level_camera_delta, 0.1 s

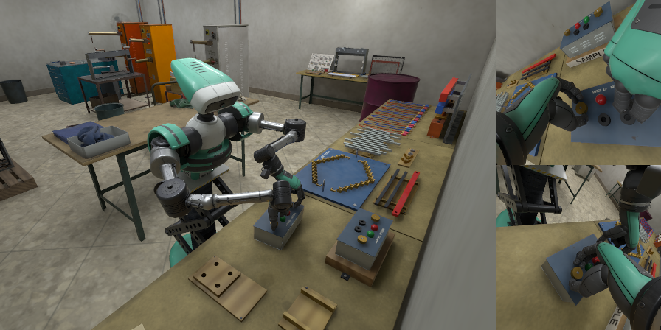R 84 640 746, -1 100 0, 7 0 100, 31, tips 15 24 124, 24 71 125, 6 70 125, -10 40 66, -22 39 59. L 156 637 858, 1 100 -1, -98 1 20, 32, tips 15 -24 125, 24 -70 125, 7 -70 126, -10 -40 66, -21 -39 59. Base. Camera 721, -1 48 88, 100 1 0

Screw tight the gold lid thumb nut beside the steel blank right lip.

R502500498500500500501t500500500i500500500m500501500r500500500l501499500 L500500500500500500499t500500500i501500501r500500500l500500500 B500500500
